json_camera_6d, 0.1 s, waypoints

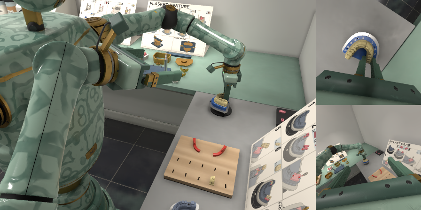R -4 -88 551, 70 -14 70, 66 49 -57, 110. L 294 -41 1114, 0 82 57, 12 -57 82, 15. Base. Camera 1533, 0 -82 -58
{"right": {"position": [-0.004, -0.088, 0.551], "rotation": [0.263, -0.862, -0.433, 0.660, 0.488, -0.571], "gripper": 0.110}, "left": {"position": [0.294, -0.041, 1.114], "rotation": [-0.992, -0.069, 0.101, 0.122, -0.566, 0.815], "gripper": 0.015}, "base": [0.000, 0.000, 0.000]}

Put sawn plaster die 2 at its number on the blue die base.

{"right": {"position": [-0.003, -0.088, 0.551], "rotation": [0.263, -0.863, -0.432, 0.660, 0.487, -0.571], "gripper": 0.110}, "left": {"position": [0.295, -0.041, 1.114], "rotation": [-0.992, -0.066, 0.104, 0.123, -0.565, 0.816], "gripper": 0.030}, "base": [0.000, 0.000, 0.000]}
